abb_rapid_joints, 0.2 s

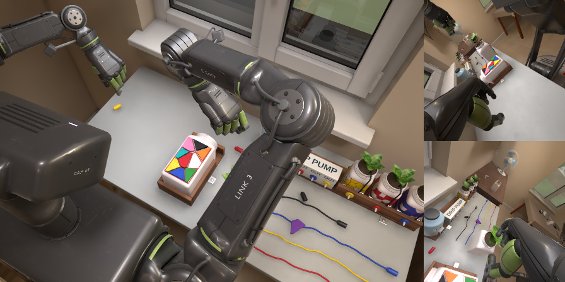R joints 126 12 -114 97 -60 110 -8, 400 -102 353, -1 1 -100, -17 -99 -1, 26, tips 16 18 106, 16 76 108, 6 43 74, -10 40 66, -22 39 60. L joints 93 63 -98 86 128 -79 -85, 444 302 224, 0 0 -100, 21 98 0, 22, tips 15 -21 124, 15 -73 126, 6 -44 74, -9 -40 66, -21 -39 59. Torso joints 446. Base. Camera -13 -288 1032, 45 24 -86, 46 -89 0
T_ROB_R: MoveAbsJ [125.8,11.9,-113.6,96.9,-60.2,109.7,-8.3], vmax, fine, tool0;
T_ROB_R: g_MoveTo 26.5;
T_ROB_R: Set_thumb [15.9,18.0,106.2];
T_ROB_R: Set_index [16.4,75.6,107.8];
T_ROB_R: Set_middle [6.3,43.4,73.9];
T_ROB_R: Set_ring [-10.1,40.1,66.2];
T_ROB_R: Set_little [-21.6,38.7,59.8];
T_ROB_L: MoveAbsJ [92.6,63.2,-97.8,86.4,128.2,-78.8,-84.6], vmax, fine, tool0;
T_ROB_L: g_MoveTo 22.2;
T_ROB_L: Set_thumb [15.5,-20.9,124.5];
T_ROB_L: Set_index [15.2,-72.5,125.6];
T_ROB_L: Set_middle [5.9,-43.7,74.4];
T_ROB_L: Set_ring [-9.5,-39.9,66.4];
T_ROB_L: Set_little [-21.4,-39.2,59.3];
Set_torso [446.0];
Set_base [0.0,0.0,0.0];

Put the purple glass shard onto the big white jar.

T_ROB_R: MoveAbsJ [127.1,12.5,-120.0,88.3,-50.1,111.2,1.5], vmax, fine, tool0;
T_ROB_R: g_MoveTo 26.3;
T_ROB_R: Set_index [15.7,75.2,107.7];
T_ROB_R: Set_middle [6.3,43.5,74.0];
T_ROB_R: Set_ring [-10.1,40.2,66.2];
T_ROB_R: Set_little [-21.4,38.6,59.9];
T_ROB_L: MoveAbsJ [92.5,63.3,-97.9,86.5,128.1,-78.7,-84.7], vmax, fine, tool0;
T_ROB_L: g_MoveTo 22.5;
T_ROB_L: Set_thumb [15.4,-21.0,124.5];
T_ROB_L: Set_index [15.0,-72.4,125.5];
T_ROB_L: Set_middle [5.8,-43.8,74.6];
T_ROB_L: Set_ring [-9.5,-40.0,66.5];
T_ROB_L: Set_little [-21.3,-39.3,59.4];
Set_torso [447.2];
Set_base [0.1,0.0,0.0];
